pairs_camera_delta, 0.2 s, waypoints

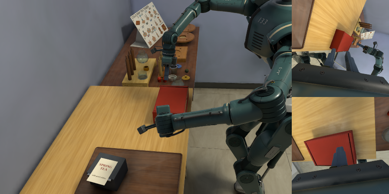R 108 -102 1405, -6 93 37, 23 -35 91, 0. L 69 87 1050, 3 1 100, -12 -99 1, 30. Base. Camera 878, -10 -81 -57

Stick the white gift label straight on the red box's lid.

R: grip=+1 | L: position x=+0 y=+0 z=+0 | base forward=+3 left=+20 turn_left=-0.9
